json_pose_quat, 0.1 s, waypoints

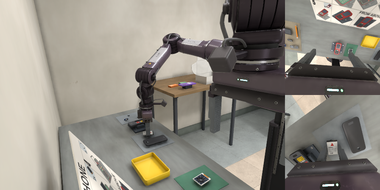R 386 -429 26, 1 1 -100, 50 87 1, 33. L 527 121 294, 0 0 -100, 0 -100 0, 110. Base. Camera 810 267 466, -48 -83 -29, -85 52 -7
{"right": {"position": [0.386, -0.429, 0.026], "rotation": [0.002, 0.258, 0.966, 0.003], "gripper": 0.033}, "left": {"position": [0.527, 0.121, 0.294], "rotation": [0.001, -1.000, 0.000, 0.001], "gripper": 0.110}, "base": [0.000, 0.000, 0.000]}

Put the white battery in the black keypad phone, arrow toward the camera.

{"right": {"position": [0.386, -0.434, 0.064], "rotation": [-0.001, 0.205, 0.979, 0.001], "gripper": 0.031}, "left": {"rotation": [0.000, -1.000, 0.000, 0.001]}}
